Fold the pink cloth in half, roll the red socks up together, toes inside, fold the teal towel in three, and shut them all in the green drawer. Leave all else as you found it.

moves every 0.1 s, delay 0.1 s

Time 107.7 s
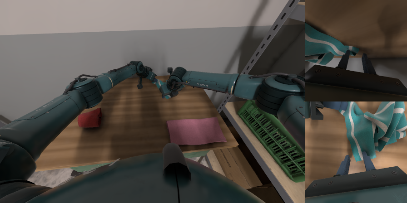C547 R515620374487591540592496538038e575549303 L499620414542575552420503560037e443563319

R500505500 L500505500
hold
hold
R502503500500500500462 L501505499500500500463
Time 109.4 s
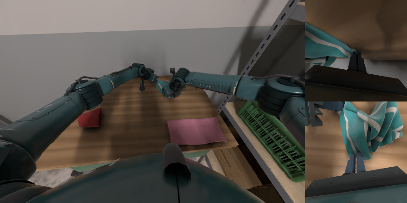C547 R519619376488590541592495538016e577548303 L502620413543573553420503560002e442564319

R492489497501500495500
R494493498501500495500
hold
R499499500
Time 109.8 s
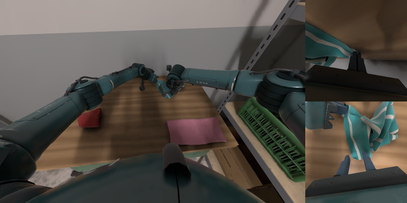C547 R516615374494590543592488538038e574545304 L502620413543573553420503560002e442564319

hold
hold
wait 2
R500502501
hold
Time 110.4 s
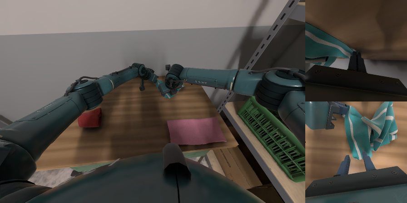C547 R516615374494590543592488538038e574545304 L502620413543573553420503560002e443564319

hold
hold
R498502502499498500503
R496503504499497499500
R495506505499496499500
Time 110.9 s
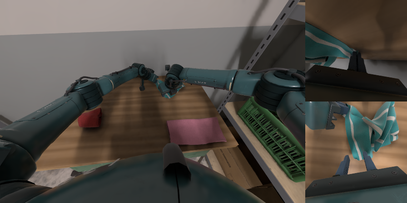C547 R515615375494591542591488540041e572546304 L502620413543573553420503560002e442564319

R495509504498496499500
R498510503
R500510502
R500508500
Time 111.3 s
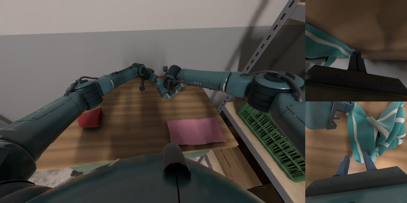C547 R514619376493591540589488543041e570548304 L502620413543573553420503560002e443564319

R500505500
R500503500
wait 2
R502502501500500500460
R504502503
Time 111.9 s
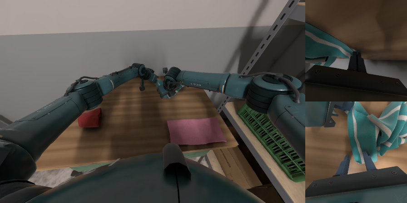C547 R514620376493591540589488543041e570549304 L502620413543573553420503560002e443564319

R507502504
R507501504
R506501503
R506501503
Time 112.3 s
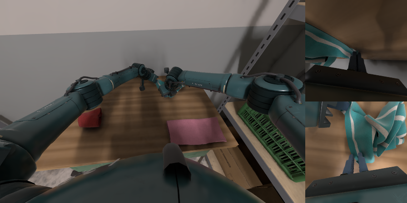C547 R516621377493591540589488543006e571549304 L502620413543573553420503560002e443564319

R505502503
hold
hold
hold
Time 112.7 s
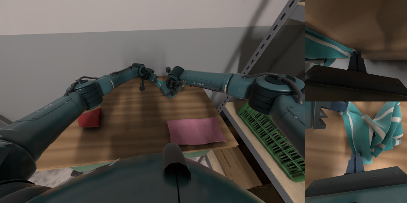C547 R517621378493591540589488543002e571549304 L502620413543573553420503560002e443564319

R501494499499500502500 L500497496499500502500
R501484497497500504500 L500487493
R501469493496498506500 L498471489499501503500
R501459487495495507500 L495458483498504505500
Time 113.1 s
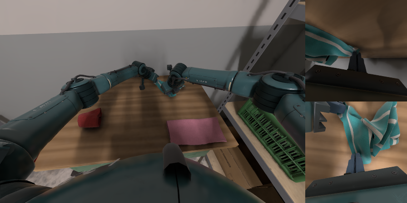C547 R518614376488592537589494544002e575546303 L502614409541575552420502560002e436561319

R503454482496491505500 L491454475496507506500
R504455478496487502500 L487455470494509507500
R505456475497484500500 L484455467493511507500e470471500
R506457474497483499500 L484455466492512507500
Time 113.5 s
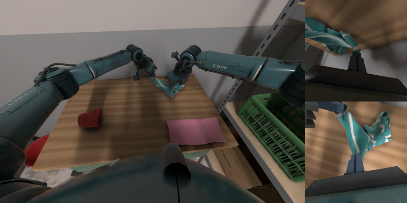C547 R520594367479593530580499560002e586537299 L497595398539582542428499569002e423551320

R506457474497483499500 L484455465492512508500
R506456474497483499500 L484455465492512508500
R506456476497483498500 L484455465493512508500
R505456478498483498500 L484455464493512508500
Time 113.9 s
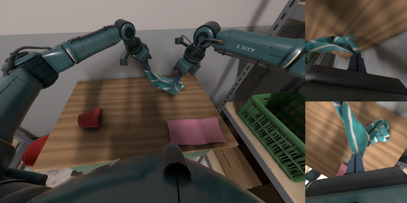C547 R523575357474594521563500578002e593529295 L490575383535590527441499581002e415540319

R504457481498484498500 L486455463494512508500
R504457483498484498500 L487455463495512508500
R503457485499484498500 L488456463495512509500e496472496
R503456485499484498500 L487456463495511509500
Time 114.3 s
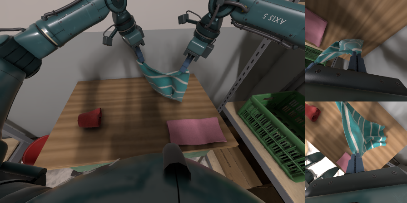C547 R525556349473595513542499591002e595521293 L484556367527595515455499589002e411529317

R504456485499484498500e496478496 L488456463495511509500
R504457485499484498500 L488456463495512509500e501469494
R503458486499485498500 L488456464496512509500e500460489
R503459487499485498500 L489457465496511509500e500456485
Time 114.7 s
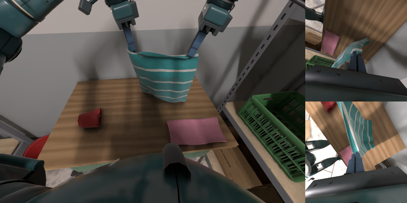C547 R527538342474596506520500598002e592512291 L479538352516599506471499596002e411516314

R503461490499487498500 L490460469496509508500e502458484
R503465492499489498500 L493464474497508507500e504463484
R502469495500491498500e488478495 L494468479498507506500e505466483
R503470497500492498500e488473491 L494470481498506506500e505468482
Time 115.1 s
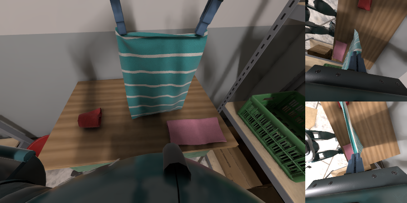C547 R527522338475597500502500600002e587504290 L476522340507600501482501598002e412499307

R503472497500493498500e487474491 L494471482499505505500e506470481
R504474498500494498500e487478491 L494473484499505505500e507472481
R504481499501496498500e489483493 L495480488499504504500e506479485
R504488500501498498500e493489495 L496487492499502504500e505487490
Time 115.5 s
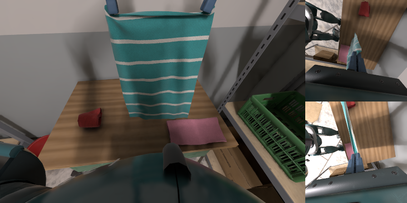C547 R527511337476597498491500600002e581494287 L475511333502600499489501599002e414488300

R504495501500499498500e496495498 L496494497499501503500e503494496
Re499498499
hold
L497501500
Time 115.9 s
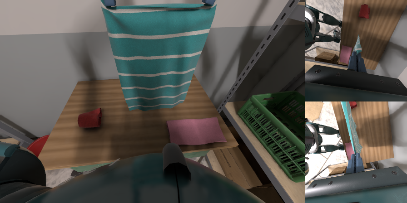C547 R527510337477597497489500599002e580493287 L475509332500600499490501600002e415487299

hold
hold
hold
hold
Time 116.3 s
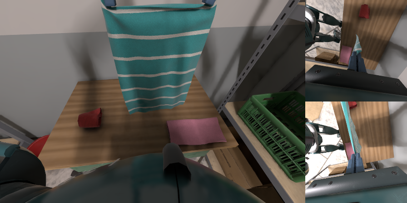C547 R527510337477597497489500599002e580493287 L475509332500600499490501600002e415487299

hold
hold
hold
hold
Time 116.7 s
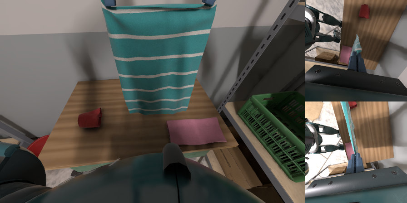C547 R527510337477597497489500599002e580493287 L475509332500600499490501600002e415487299

hold
hold
hold
hold
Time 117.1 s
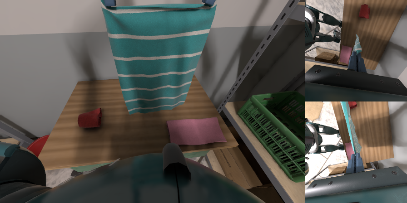C547 R527510337477597497489500599002e580493287 L475509332500600499490501600002e415487299

hold
hold
hold
hold
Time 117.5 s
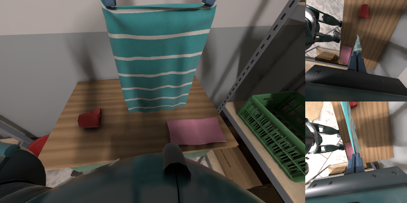C547 R527510337477597497489500599002e580493287 L475509332500600499490501600002e415487299

hold
hold
hold
hold
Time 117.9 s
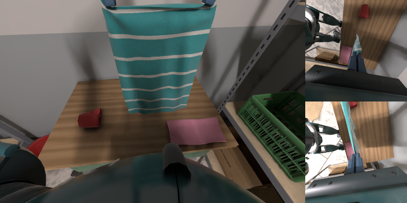C547 R527510337477597497489500599002e580493287 L475509332500600499490501600002e415487299

hold
hold
hold
hold
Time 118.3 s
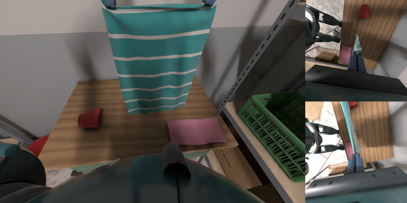C547 R527510337477597497489500599002e580493287 L475509332500600499490501600002e415487299

hold
hold
hold
hold
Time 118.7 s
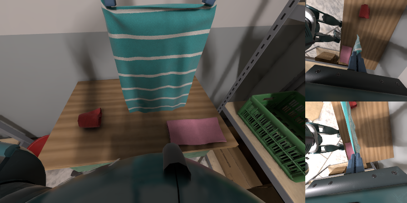C547 R527510337477597497489500599002e580493287 L475509332500600499490501600002e415487299

hold
hold
hold
hold
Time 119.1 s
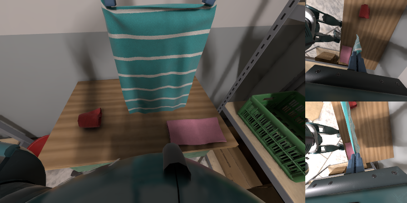C547 R527510337477597497489500599002e580493287 L475509332500600499490501600002e415487299

hold
hold
hold
B500503508
B499508524
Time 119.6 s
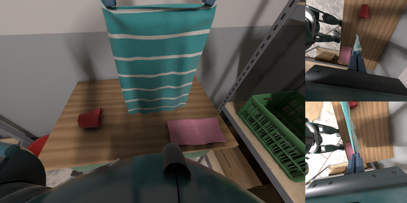C547 R527510337476597497489500599002e580493287 L475509332500600499490501600002e415487299

B498513542
B498518555
B498519559
B497518555
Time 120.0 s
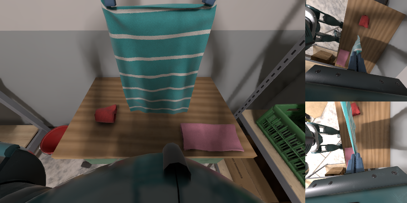C547 R527510337477597497489501599002e580493287 L475509332501600499490501600002e415487298

B498514545
B499509528
hold
hold
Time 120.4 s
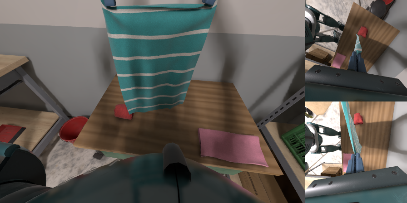C547 R527510337477597497489501599002e581493287 L475509332501600499490501600002e416487298

hold
hold
hold
hold
